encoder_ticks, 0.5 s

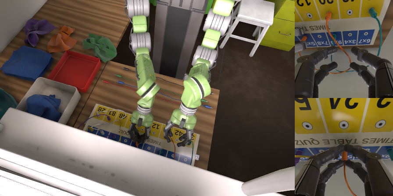R joints -24 15 26 66 140 92 86, 659 -3 70, 54 0 -84, 0 100 0, 0, tips 18 -5 147, 18 7 147, -18 10 147, -18 -7 147. L joints -4 9 38 78 140 120 48, 645 152 165, 47 -5 -88, 11 99 0, 26, tips 18 21 147, 18 -21 147, -18 -21 146, -18 21 147. Torso joints 669. Base. Camera 911 99 942, -46 -13 -88, -30 95 2
1778,2220,2339,2805,3638,3096,3025,0,18,-5,147,18,7,147,-18,10,147,-18,-7,147,2000,2154,2484,2931,3642,3412,2591,26,18,21,147,18,-21,147,-18,-21,146,-18,21,147,669,0,0,2048

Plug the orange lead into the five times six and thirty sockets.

1779,2220,2340,2805,3638,3097,3023,25,18,-21,147,18,21,147,-18,21,147,-18,-21,147,2000,2154,2483,2931,3643,3411,2591,26,18,21,147,18,-21,147,-18,-22,146,-18,21,147,669,0,0,2048
